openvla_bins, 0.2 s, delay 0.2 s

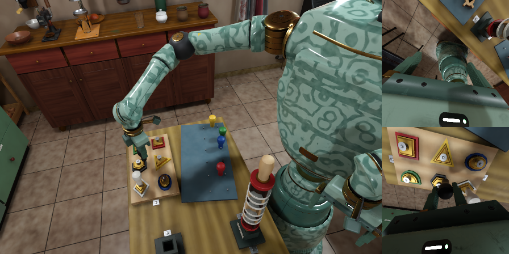R -188 97 892, 7 71 71, 60 54 -59, 33. L 358 234 574, 3 72 69, -63 -52 58, 110. Base. Camera 810, -6 -71 -70

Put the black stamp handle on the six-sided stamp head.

125 132 133 128 127 128 0 128 128 128 128 128 128 255 128 128 128
